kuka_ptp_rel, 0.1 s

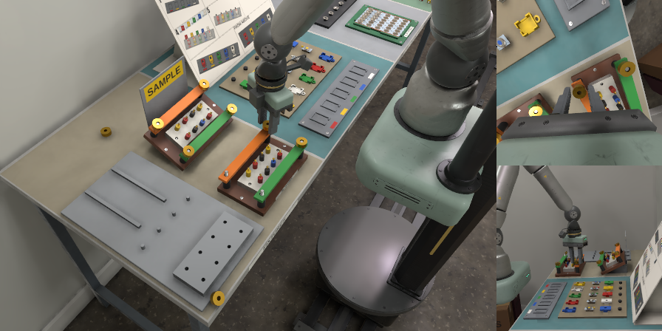R joints -58 23 -26 129 19 31 131, 353 223 73, 0 0 -100, -92 39 0, 33. Torso joints 499. Base. Camera 18 841 755, 34 -54 -77, -84 -55 2

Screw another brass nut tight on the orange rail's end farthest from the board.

PTP_REL {A1 2.75, A2 -0.34, A3 3.11, A4 0.05, A5 -2.50, A6 -0.39, A7 -10.47}
GRIP(38.7)
